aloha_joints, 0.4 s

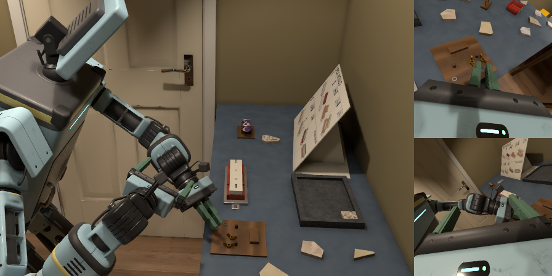R joints 43 49 3 119 -58 61 -25, 455 -222 1088, 27 96 -7, 90 -28 -34, 110. L joints 80 -2 -66 87 -161 62 36, 570 -178 908, 62 -54 -57, -65 -76 0, 11. Torso joints 404. Base. Camera 613 -1084 1662, -7 88 -48, 100 8 0
[1.397, -0.034, -1.146, 1.523, -2.812, 1.083, 0.635, 0.10, 0.749, 0.857, 0.053, 2.078, -1.021, 1.068, -0.443, 1.00, 0.404, 0.000, 0.000, 0.000]

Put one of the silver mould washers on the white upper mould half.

[1.408, -0.027, -1.132, 1.519, -2.805, 1.090, 0.633, 0.09, 0.750, 0.858, 0.052, 2.078, -1.022, 1.067, -0.443, 1.00, 0.404, 0.000, 0.000, 0.000]
